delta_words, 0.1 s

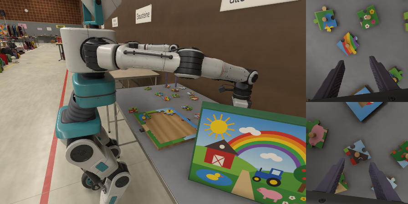R 386 392 601, 0 100 1, 39 -1 92, 58. L 148 330 1080, 0 100 0, 100 0 -9, 58. Base. Camera 458, 2 40 92, 100 -4 0

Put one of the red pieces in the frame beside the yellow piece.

R left 7 down 12 away 3 close 33 L right 0 open 1 B500500500
